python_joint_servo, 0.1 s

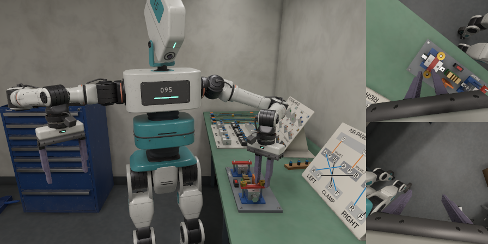R joints 94 83 -85 123 -84 98 15, 345 -369 209, 0 0 -100, 44 -90 0, 100. L joints 39 66 -44 119 -107 97 163, 379 329 91, 0 0 -100, -87 -49 0, 31. Torso joints 393. Base. Camera 1150 -167 602, -93 22 -29, 23 97 -2
right.servo_j([1.649, 1.450, -1.477, 2.149, -1.469, 1.710, 0.256])
right.gripper.move(0.100)
left.servo_j([0.680, 1.158, -0.760, 2.069, -1.869, 1.686, 2.840])
left.gripper.move(0.031)
torso.move(0.393)
base.move(0.000, 0.000, 0.000)

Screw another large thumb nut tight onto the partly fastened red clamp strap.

left.servo_j([0.680, 1.155, -0.759, 2.067, -1.871, 1.689, 2.867])
left.gripper.move(0.014)
